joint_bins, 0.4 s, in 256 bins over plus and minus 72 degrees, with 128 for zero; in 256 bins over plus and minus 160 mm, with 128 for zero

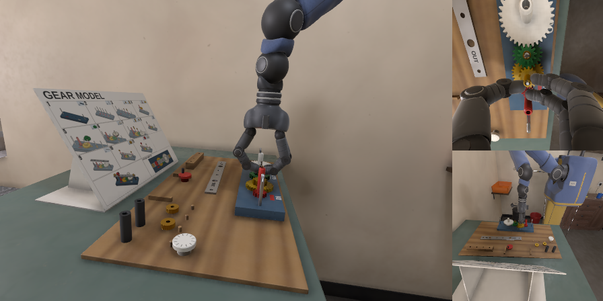R joints -9 123 -18 129 -49 9 -41, 463 -592 83, 0 0 -100, -99 17 0, 3, tips 0 -15 159, 15 13 161, -15 7 159. Torso joints 603. Base. Camera 543 -32 272, 3 -97 -24, -100 -4 6

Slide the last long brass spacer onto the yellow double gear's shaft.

126 127 128 128 128 126 128 2 128 126 129 128 131 129 128 128 128 128 128 128 128
